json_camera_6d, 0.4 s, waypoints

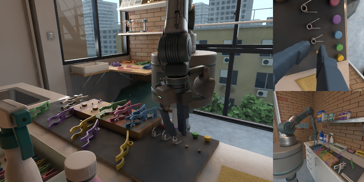R 137 119 573, 13 94 32, 92 -24 31, 22. Base. Camera 347, -3 -96 -28
{"arm": {"position": [0.137, 0.119, 0.573], "rotation": [-0.367, -0.253, 0.895, 0.920, -0.237, 0.311], "gripper": 0.022}, "base": [0.000, 0.000, 0.000]}

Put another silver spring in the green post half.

{"arm": {"position": [0.133, 0.155, 0.583], "rotation": [-0.375, -0.253, 0.892, 0.918, -0.231, 0.321], "gripper": 0.022}, "base": [0.000, 0.000, 0.000]}
